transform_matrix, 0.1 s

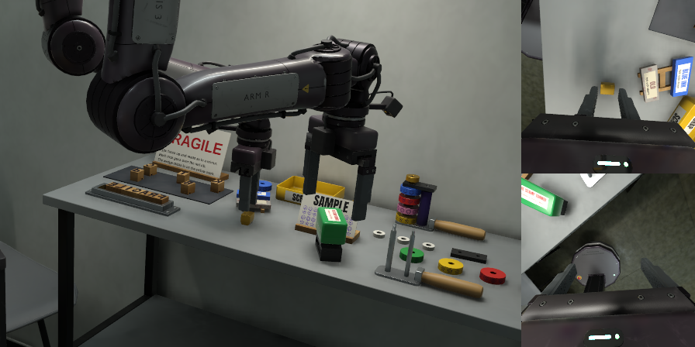R 412 -165 972, 0 0 -100, 0 -100 0, 110. L 475 162 846, 1 0 -100, 78 62 1, 35. Base. Camera -275 -949 1329, 55 78 -30, 83 -55 9
right matrix: 1.000 0.000 -0.003 0.412 0.000 -1.000 0.000 -0.165 -0.003 0.000 -1.000 0.972; gripper: 0.110
left matrix: -0.623 0.782 0.005 0.475 0.782 0.623 0.005 0.162 0.001 0.007 -1.000 0.846; gripper: 0.035
base: 0.000 0.000 0.000

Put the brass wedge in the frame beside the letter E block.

right matrix: 1.000 0.000 -0.001 0.412 0.000 -1.000 0.000 -0.165 -0.001 0.000 -1.000 0.972
left matrix: -0.623 0.782 0.001 0.475 0.782 0.623 -0.003 0.162 -0.003 -0.001 -1.000 0.840
